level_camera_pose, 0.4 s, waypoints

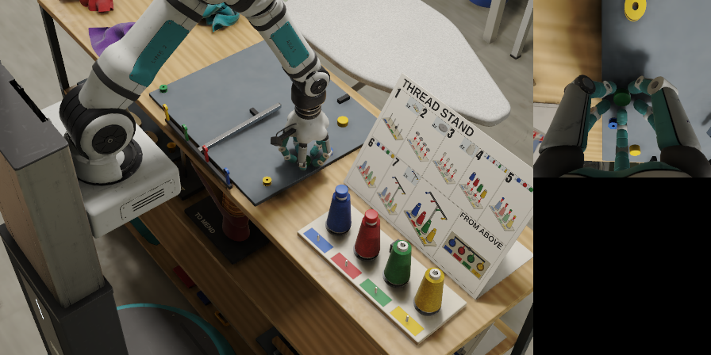R 87 1387 1331, -1 100 0, 20 0 98, 39, tips 0 -28 146, 27 -8 146, 16 22 146, -16 22 146, -26 -8 147. Base. Camera 2259, 0 74 67, 100 0 0
R522847583499600500520500598039t500500500i500500500m500500500r500500500l500500500 B500500500

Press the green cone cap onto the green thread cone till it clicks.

R522848583500600500520500598036t500503500i497501500m498497500r502498500l503501500
